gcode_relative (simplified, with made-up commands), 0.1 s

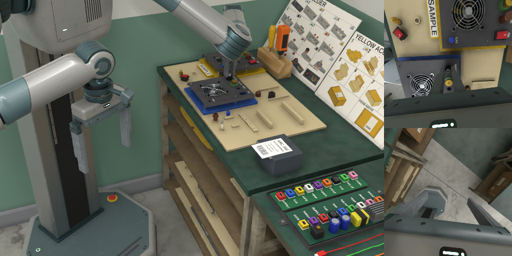R 467 -232 300, 0 0 -100, 0 -100 0, 128. L 208 661 80, 0 0 -100, 38 92 0, 21. Base. Camera 1230 -819 1027, -52 64 -57, 77 64 1

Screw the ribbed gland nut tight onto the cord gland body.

T2 G91 G1 X-0.1 Y0.1 Z5.1 A0.0 B0.0 C0.0 S25.9
